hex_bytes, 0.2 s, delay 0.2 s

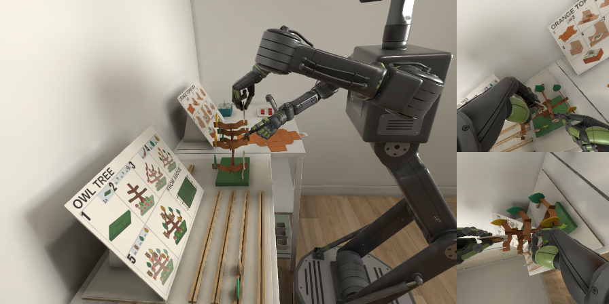R 102 379 959, -22 -27 -94, -80 60 2, 0, tips 33 78 95, 29 110 122, 5 40 64, -10 37 59, -22 37 55. L 38 286 962, -5 100 2, 100 5 -8, 0, tips 15 -39 124, 24 -52 125, 6 -52 125, -10 -43 55, -22 -42 51. Base. Camera 554, -3 44 90, 100 7 0

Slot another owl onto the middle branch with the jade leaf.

7FF802806800800800FFF8008008008008008008008008008008008008008008007FD806858800800800FFF800800800800800800800800800800800800800800800800800800
